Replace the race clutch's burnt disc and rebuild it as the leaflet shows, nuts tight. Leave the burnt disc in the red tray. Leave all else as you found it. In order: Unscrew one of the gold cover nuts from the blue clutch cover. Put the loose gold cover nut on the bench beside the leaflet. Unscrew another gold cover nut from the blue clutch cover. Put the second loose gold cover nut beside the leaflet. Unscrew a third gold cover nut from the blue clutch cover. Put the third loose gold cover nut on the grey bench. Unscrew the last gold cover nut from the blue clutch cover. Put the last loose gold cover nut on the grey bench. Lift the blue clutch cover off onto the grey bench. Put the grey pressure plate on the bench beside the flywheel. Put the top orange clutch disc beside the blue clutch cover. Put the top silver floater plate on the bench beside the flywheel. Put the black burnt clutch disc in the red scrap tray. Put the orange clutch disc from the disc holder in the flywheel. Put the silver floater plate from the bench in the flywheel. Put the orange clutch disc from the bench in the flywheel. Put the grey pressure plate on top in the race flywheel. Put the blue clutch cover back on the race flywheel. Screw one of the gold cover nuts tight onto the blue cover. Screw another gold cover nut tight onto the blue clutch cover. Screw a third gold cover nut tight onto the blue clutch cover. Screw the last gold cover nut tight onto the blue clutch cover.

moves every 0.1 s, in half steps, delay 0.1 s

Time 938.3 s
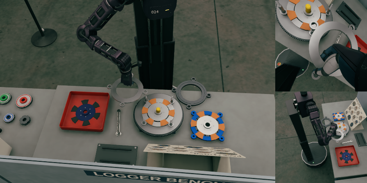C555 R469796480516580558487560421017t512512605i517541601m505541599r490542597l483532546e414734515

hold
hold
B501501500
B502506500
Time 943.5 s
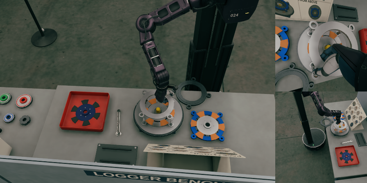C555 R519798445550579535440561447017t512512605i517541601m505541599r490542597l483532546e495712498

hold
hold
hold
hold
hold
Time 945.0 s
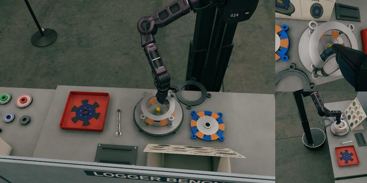C555 R521800445549579536441561447017t512512605i517541601m505541599r490542597l483532546e496715498

R503508501
R502506499
R500506500
R500504500
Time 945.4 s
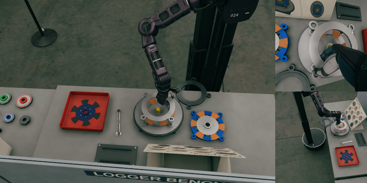C555 R521802445549580535440560447017t512512605i517541601m505541599r490542597l483532546e497717498

R501504502
R502502499
R502500499
R502498499
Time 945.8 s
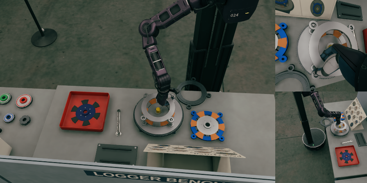C555 R521804445549580535440560447017t512512605i517541601m505541599r490542597l483532546e498718498

hold
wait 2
R500500500
R500506500
R500512500500498504500
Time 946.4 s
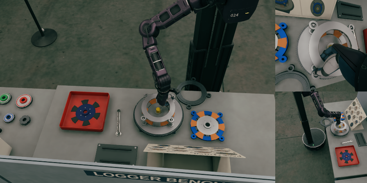C555 R521804445549580535440560447017t512512605i517541601m505541599r490542597l483532546e498719498

R500512500
R501508502
R501504502
R500502500
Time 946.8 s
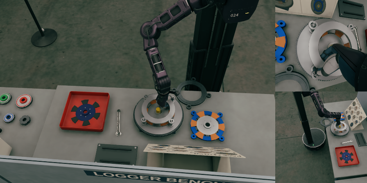C555 R521807445549579537441561447017t512512605i517541601m505541599r490542597l483532546e500721498

R500502500
R502500499497500503500
R503500501
hold
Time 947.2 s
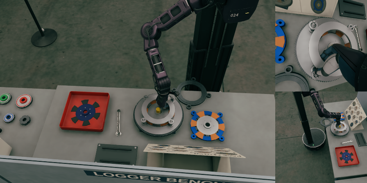C555 R521809445549579536441561447017t512512605i517541601m505541599r490542597l483532546e500722498

hold
hold
R500498500
R500500500
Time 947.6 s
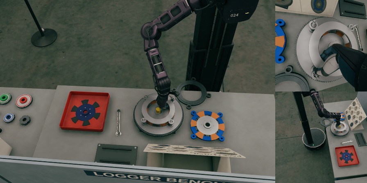C555 R521809445549579536441561447017t512512605i517541601m505541599r490542597l483532546e500723498

R500502500
R502502499
hold
Rt501503499i499493498m500496497r501497501
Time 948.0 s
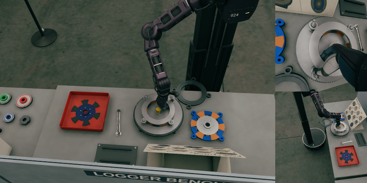C555 R521810445549579536441561447017t511511605i517541601m505540599r490542597l483532546e501723498

Rt502504498i499490495m500493495r501495501
Ri499487494m500490493r501493500
Rt503508499i498484491m501487489r501490497
Rt502493500i498488494m501492494r501495499
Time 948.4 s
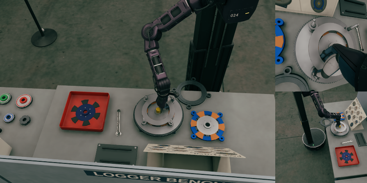C555 R520810445549580536441561447020t512507604i518540601m504540600r490540600l483532546e501724497

Rt504478498i498490495m501493494r500498499
Rt509476497i498492496m501496495r500502498
Rt514476492i499496497m501499497r499507499
R506498504499500498500t507482491i499502500m501504502r500505500
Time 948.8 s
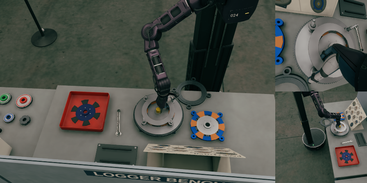C555 R520811445548580536440560447038t518486602i519536600m504537596r491539599l483532546e501724498

Rt497490494i500506501m501508505r500502501
Rt491497498i498509502m504510507
Rt491501501i497509503m501504504r500499501
R500500500t495501501i497504502m500500501
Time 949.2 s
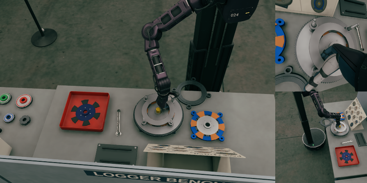C555 R521810445549580536441560447058t518473595i517544602m506544602r491543600l483532546e501724498

Ri500498501m498497499
Rt499498499i501496500r500501500
Ri502497500m499499500r499501500
Ri501498500m499500501
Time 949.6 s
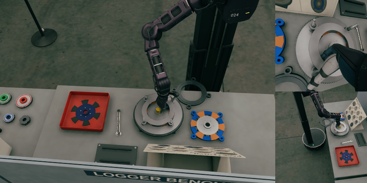C555 R521810445549580536441560446051t514478598i517543603m504541601r490543600l483532546e501724498

R503500501501500502500m499501502
R504500500496500508500m499502502
R506502500492500514500m499503502
R507502502488500519500m500504501
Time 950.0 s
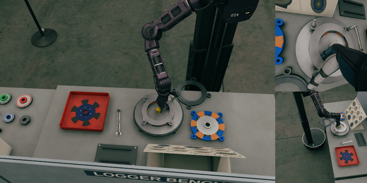C555 R521811445545582534438557445051t514478598i517542603m503541602r490544600l483532546e501724498

R504502500487500522500m501505501
R503502501484500525500i500499499m502505500
R502502499480500527500i500498499m503504500
R500502500478500526500m502502500
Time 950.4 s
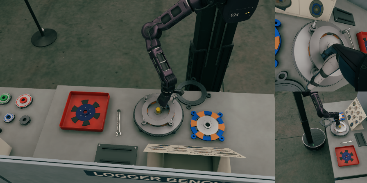C555 R520811444531592525430540440052t514478598i517541602m505544601r490544600l483532546e501724501

R499502498479500523500m500500501
R497500497482500520500i500500501m498497501
R496500495487500516500m498495502
R496500495491500510500i500501500m498495501
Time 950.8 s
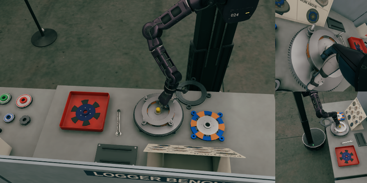C555 R519811443518597513426523436051t514477598i517541603m504541602r490544600l483532546e502727504

R496500495494500507500t500497498
R496500495t499496497m499500500
R496498495498502505500t499495496m500503499
R496492495t497497497m501504499
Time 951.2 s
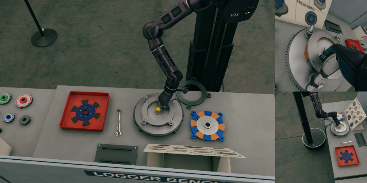C555 R518811442515598511425518436055t515473595i517541602m503539602r490544600l483532546e502727504

R496480495t493501499
R497454497t490504501
R499432498
R502444499
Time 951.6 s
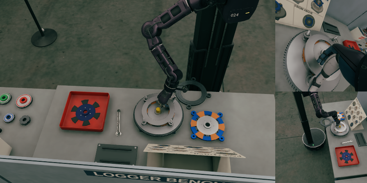C555 R517806442514598510425517436055t507474594i517541602m504542602r490544600l483532546e501725504

hold
Rm500500501r500500501
hold
hold
Ri500500501
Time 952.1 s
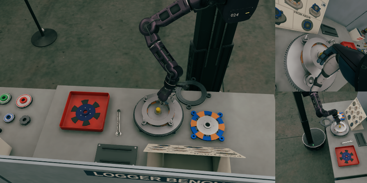C555 R517801442514598510425517436054t505475595i517542603m504542603r490544601l483532546e498720503

hold
hold
R502500499
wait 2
R523498515492500514500
R538498526484500525500
R538504526481500524500e520536520
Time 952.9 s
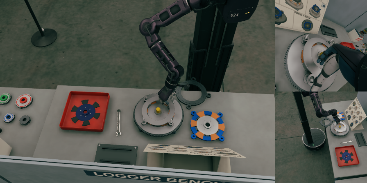C555 R519801443510599508424512436054t505475595i517542603m504542603r490544601l483532546e498721504

R522510513485500516500
R510514505490500512500
R508516504493502509500
R505514502496500506500
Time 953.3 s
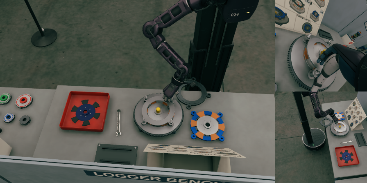C555 R523803445497600498424497436054t505475595i517541603m504542603r490544601l483532546e503728508

R503512503497500503500
R502506499
hold
hold
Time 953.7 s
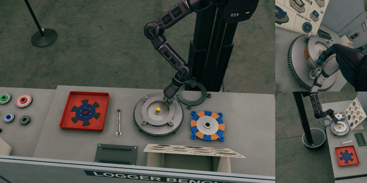C555 R523805445496600496424495436054t505475595i517541603m504542603r490544601l483532546e504730508

hold
R503504501
R503506501
R503506501
hold
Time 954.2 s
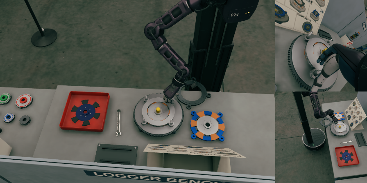C555 R523805446496600496424495436054t505475595i517541603m504542603r490544601l483532546e504730508

hold
hold
R503502501
R504504500
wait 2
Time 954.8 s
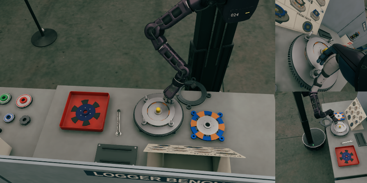C555 R523806446496600496424495436054t505475595i517541603m504542603r490544601l483532546e505731509

hold
R503502501
R503504501
hold
hold
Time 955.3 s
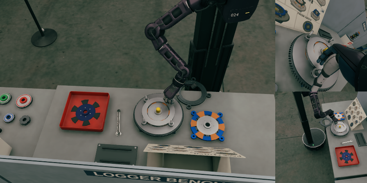C555 R523807446496600496424495436054t505475595i517541603m504542603r490544601l483532546e505731509

hold
R502486499
R502470499
R506450498
R511442496500498500500
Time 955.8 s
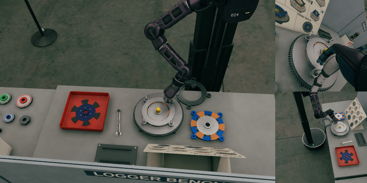C555 R523803446496600496424495436054t505475595i517541603m504542603r490544601l483532546e503729508

R522454490496488491500
R530474484491478482500
R538490481487472477500
R543496477486470475500
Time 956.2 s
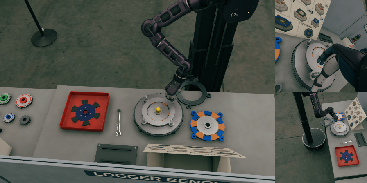C555 R527796444502600494428497431054t505475595i517541603m504542603r490544601l483532546e500724508

R547500476486470475500e489482493
R546500474487470477500e493486492
R546500474486470475500
R545500477486470475500
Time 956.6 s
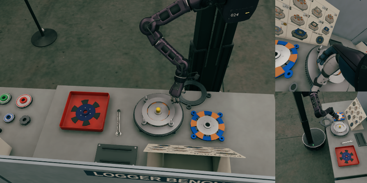C555 R535796439519597487443500418054t505475595i517541603m504542603r490544601l483532546e498721507

R545500477486468475500
R543500477487470477500
R530500482492480484500
R514500492
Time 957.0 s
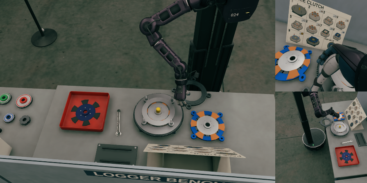C555 R545796434539591484463500407054t505475595i517541603m504542603r490544601l483532546e499722506

hold
hold
hold
Rt508514509i498544502m501491478r502486478l500500503
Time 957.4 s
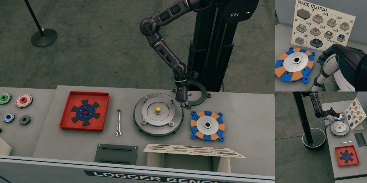C555 R546795434541590484464500407054t505475595i517541603m504542603r490544601l483532546e499722506

Ri497542502m501494462r502489456
Rr501494461l499501503
Ri496516496r500502478l499501502
hold
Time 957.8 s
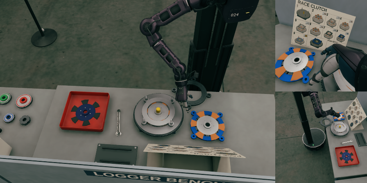C555 R546795434541590484464500407058t512489603i514584605m505536565r491533559l482532549e499722507

Rm500501497r500500498
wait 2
Rr500501499
R519512489t500508500i500492500r500501498
R553536469t500514496i500488496
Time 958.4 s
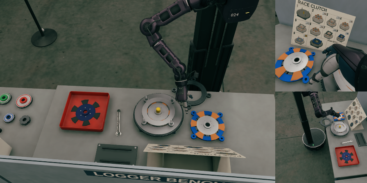C555 R546796434541590484464500407061t513490603i512589604m505537563r492533557l482533550e499722507

R583556454t500516490i500488494
R595562447t500512487i500489487
R595562447t501511498i501490499m500500499r500500499l500500499
R594562448t500499499i500499496m501500500r500501500l501500500
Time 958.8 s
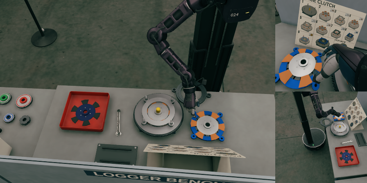C555 R561806425541590485464500407034t513508594i513571595m505537562r492534555l482533550e514740500

R574548459t500504499i501496500r500501500
R545526477t501515494i502484493m500500498r500500498l500500499
Rt500498498i500500496m499500500r500499500l500500501
Rt500499499i500501498l500500501
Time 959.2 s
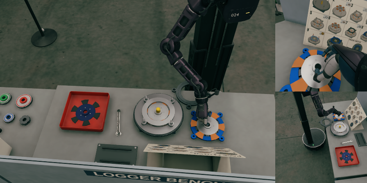C555 R572814418541590485464500407025t513513593i514565594m506537562r492534555l482533550e524747495

Rt499491499i499510499m500500501r500500501l500500501
R501500502
hold
hold
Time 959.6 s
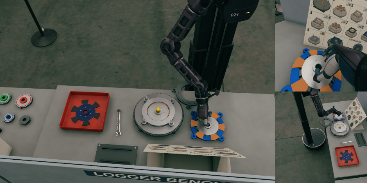C555 R572814418541590485464500407030t513510591i513569591m505537562r492534555l482533550e525747495

R501502502
hold
hold
R502498499
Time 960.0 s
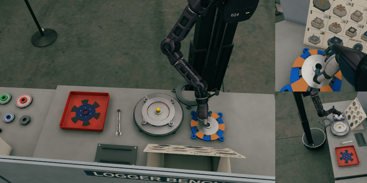C555 R572814418541590485464500407031t513509591i513569591m505537562r492534555l482533550e525747496

Re495496493
hold
hold
R502514499
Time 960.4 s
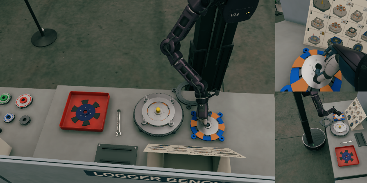C555 R572814418541590485464500407031t513509591i513569591m505537562r492534555l482533550e524747495

R503530497
R505540496
R503538497
R501532497
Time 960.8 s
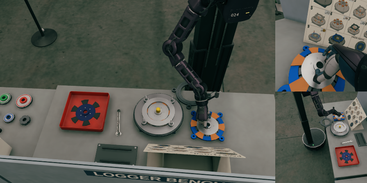C555 R573820418541590485464500407031t513509591i513569591m505537562r492534555l482533550e527748495

R502524499
R502518499
R503516501
hold
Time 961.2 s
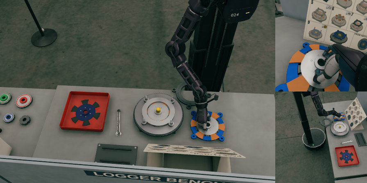C555 R573825417541590484464500407031t513509591i513569591m505537562r492534555l482533550e532751494

Rt499500500
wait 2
Rt500504499i500495500
hold
Ri500495500
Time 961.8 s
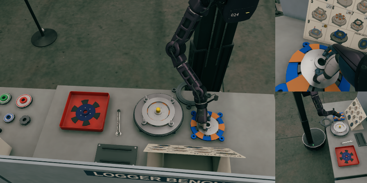C555 R573825417541590485464500407030t513510591i513569591m505537562r492534555l482533550e532751494

R503504501t500505500i500501500
Rt500504500i501495499
Rt501515497i503485495m500500498r500500498l500500498
Rt502524492i505475489m500500497l501500498
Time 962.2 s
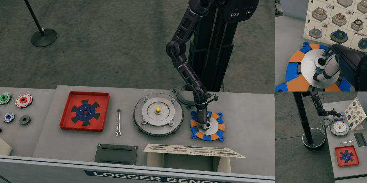C555 R573825417541590484464500407025t514514590i513566591m505537562r492534555l482533550e532751494

Rt502527491i505474487r500500497
Rt501527489i502473486m500500497l501501498
Rr500500498l501500498
Rt505527488m500500497r500500498
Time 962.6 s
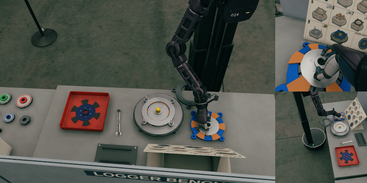C555 R573825417541590484464500407023t512515591i516565591m505537558r492534552l483533548e532751494

Rr500500498l500500498
hold
Rm500500498r500500498l500500498
hold
hold
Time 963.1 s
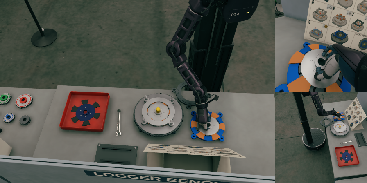C555 R573825417541590484465500406023t513516591i516565591m505537555r492533549l482533545e532751494

R496504501m500501498r500501499l500501499
R496500501
R498498501
R501494502
R501490502t505528487r499501499l500501499
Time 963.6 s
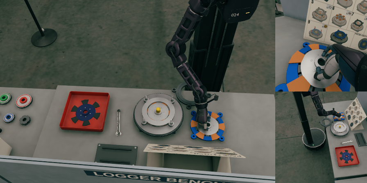C555 R573825417541590484465500406023t513515592i516565591m505538553r492534548l482534544e531751494

R503484501
R502480499
R503476501
R501468502t504528486i504474487r500501499
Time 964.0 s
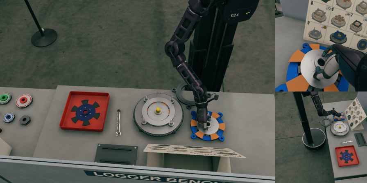C555 R573823417541590485464500407023t514515592i515564591m505538553r491535548l482535543e530750495

R501456502
R502440499e464476494
R502432499e460472491
R503448501e471480492
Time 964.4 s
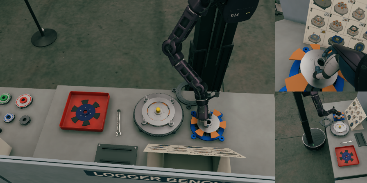C555 R572816417541590485464500407023t516516592i513565592m505538553r491536547l482535543e526748495

Re486490497
hold
hold
hold
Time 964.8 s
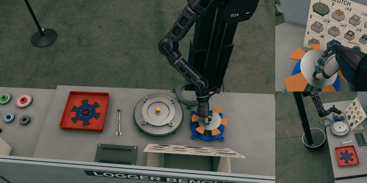C555 R573809417541590485464500407023t516516592i513565592m505538553r491536547l482535543e522745494

R485466506
R467438510i506473485
R454424513
R448434515
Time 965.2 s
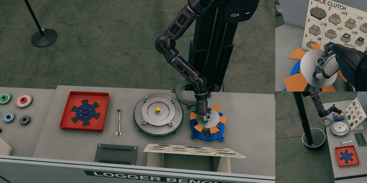C555 R569802418541590484464500407023t516516592i513565592m505538553r491536547l482535543e518742495

R432450519
R419468522
R407484526t501527486e440428523
R404492528e448430522
